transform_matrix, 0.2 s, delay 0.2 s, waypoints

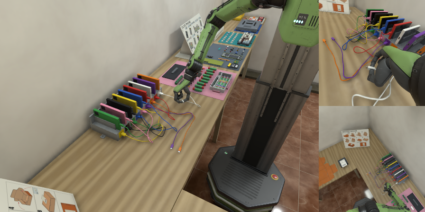R 234 -431 49, 19 35 -92, 72 -69 -11, 0, tips 18 36 106, 21 53 108, 7 45 63, -10 43 56. Base. Camera 1056 40 789, -61 -48 -63, -60 80 -2
matrix: 0.670 0.717 0.192 0.234 0.638 -0.688 0.347 -0.431 0.381 -0.110 -0.918 0.049; gripper: 0.000; thumb: 0.018 0.036 0.106; index: 0.021 0.053 0.108; middle: 0.007 0.045 0.063; ring: -0.010 0.043 0.056
base: 0.000 0.000 0.000

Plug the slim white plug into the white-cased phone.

matrix: 0.850 0.493 0.184 0.239 0.441 -0.858 0.265 -0.441 0.288 -0.144 -0.947 0.066; thumb: 0.020 0.050 0.098; index: 0.022 0.041 0.100; middle: 0.007 0.044 0.063
